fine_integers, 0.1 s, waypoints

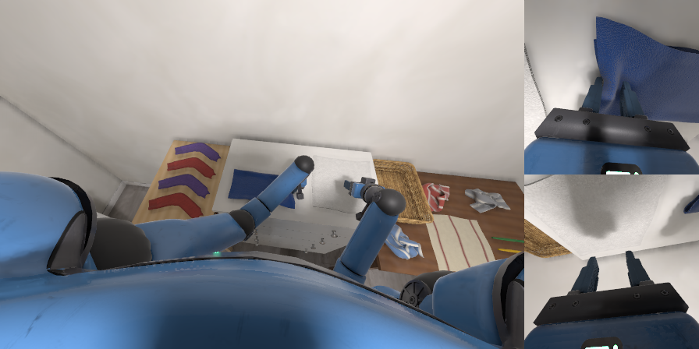R 470 -311 543, 64 1 -77, -1 100 0, 50. L 481 -65 402, 0 12 -99, -2 99 12, 33. Base. Head 9 59. Camera 96 9 1173, 50 8 -86, 15 -99 0
47043,-31069,54271,-107,24467,53,4976,48067,-6504,40227,-331,31327,1934,3317,0,0,0,1484,10373

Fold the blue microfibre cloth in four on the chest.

47063,-31070,54272,-79,24491,2,4976,48025,-5925,39962,-323,31313,2421,2682,-5,11,-1,1484,10373
